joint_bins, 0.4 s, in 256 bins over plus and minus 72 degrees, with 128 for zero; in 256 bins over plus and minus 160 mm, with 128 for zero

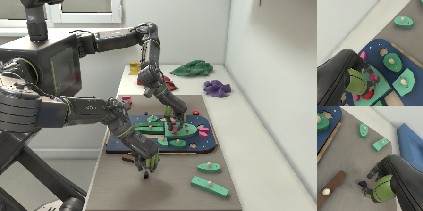R joints 106 53 -124 125 45 -62 90, 456 -205 848, 0 -1 -100, 100 -3 0, 11, tips 15 28 124, 15 66 126, 6 43 74, -10 41 66, -22 39 60. L joints 100 23 -110 105 55 -70 94, 512 41 869, 0 0 -100, -100 -2 0, 5, tips 15 -33 124, 16 -61 126, 7 -45 63, -10 -42 56, -22 -42 51. Torso joints 355. Base. Camera 646 -957 1433, -18 89 -43, 98 20 1

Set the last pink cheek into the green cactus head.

128 127 128 128 128 128 128 30 128 128 128 128 128 128 128 128 128 128 128 128 128 128 128 128 129 128 129 128 128 128 0 128 128 128 128 128 128 128 128 128 128 128 128 128 128 128 128 128 128 128
